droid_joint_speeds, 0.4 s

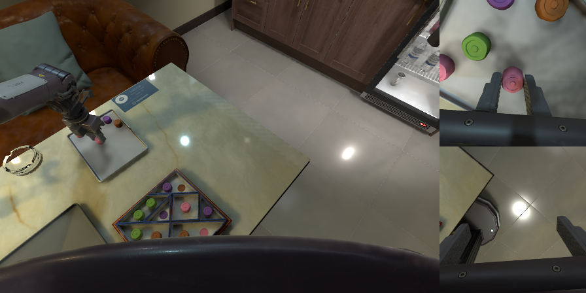R joints -15 146 11 83 -84 54 100, 457 -437 485, 1 0 -100, 0 -100 0, 110. L joints 80 38 -122 42 -57 21 -93, 572 445 30, 0 0 -100, -26 -97 0, 28. Torso joints 750. Base. Camera 124 -1 696, 51 -1 -86, -2 -100 0

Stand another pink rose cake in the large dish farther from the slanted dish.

[0.01, 0.00, 0.00, 0.01, 0.00, 0.00, 0.00, 0.00, 0.25, 0.25, 0.08, 0.50, -0.18, -0.24, 0.12, 0.75, 0.000, 0.000, 0.000, 0.000]
